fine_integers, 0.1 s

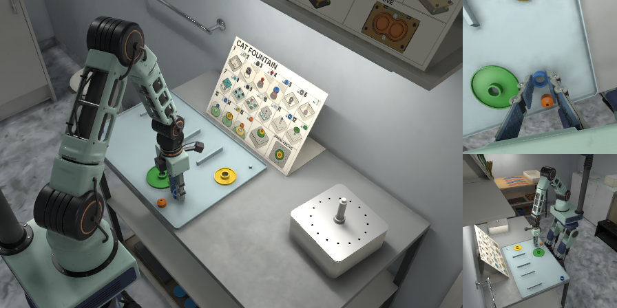R 387 148 31, 0 0 -100, -14 -99 0, 28. Base. Camera -137 -694 1205, 46 52 -72, 74 -67 -1
38719,14802,3070,31309,-2137,-4,2810,0,0,0

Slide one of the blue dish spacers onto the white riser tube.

39195,14030,5582,31319,-2144,31,1840,1,8,-1
